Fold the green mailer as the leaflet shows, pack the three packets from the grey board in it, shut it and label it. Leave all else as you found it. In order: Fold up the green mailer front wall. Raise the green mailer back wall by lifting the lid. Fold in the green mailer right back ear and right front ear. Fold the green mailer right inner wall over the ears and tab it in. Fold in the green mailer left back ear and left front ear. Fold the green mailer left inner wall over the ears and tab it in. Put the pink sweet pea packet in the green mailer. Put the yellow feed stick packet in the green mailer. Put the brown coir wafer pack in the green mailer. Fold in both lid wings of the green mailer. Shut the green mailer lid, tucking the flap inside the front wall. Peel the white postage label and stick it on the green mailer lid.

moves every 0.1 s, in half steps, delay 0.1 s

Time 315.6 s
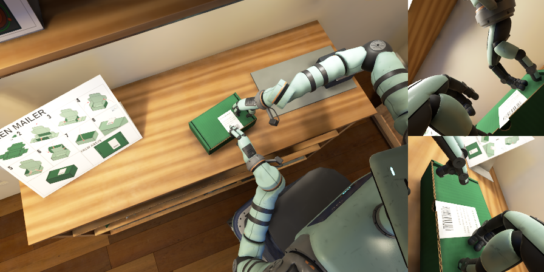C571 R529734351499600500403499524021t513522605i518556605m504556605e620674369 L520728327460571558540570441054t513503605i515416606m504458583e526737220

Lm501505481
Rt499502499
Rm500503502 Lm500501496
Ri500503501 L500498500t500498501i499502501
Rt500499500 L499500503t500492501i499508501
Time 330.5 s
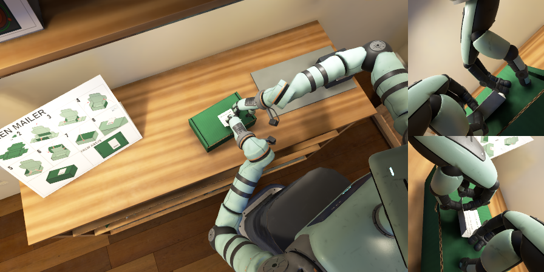C571 R529734351498600501403498524021t513523604i518557605m504556605e621675369 L517732340478591536547542422000t515467590i516458592m505462553e507728243

hold
L502498499
hold
hold
L502496499503500501500
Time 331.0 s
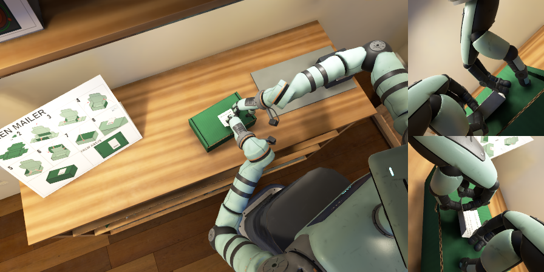C571 R529734351498600501403498524021t513523604i518556605m504556605e621675369 L517732340478591536547542422000t515467590i516458592m505462553e507728243

Rm500507503 L501496497505500503500
L501496497508500504500
L501494497510500505500
L501494497511500507500
L501494496511500507500
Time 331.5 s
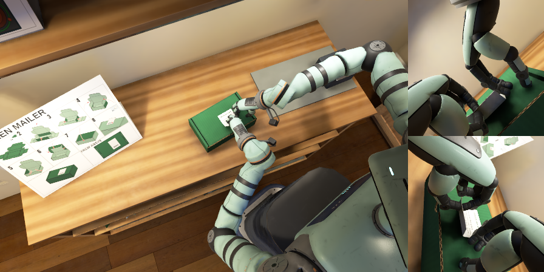C571 R529734351498600501403498524021t513523604i518556605m504556605e621675369 L517732340475587542545549425000t515467590i516458592m505462553e506729241

Ri500499500 L499494496513500506500
L499494496513500506500
Rm499507503 L499494496510500505500e489496493
L499496496508500506500
L499496496508500504500
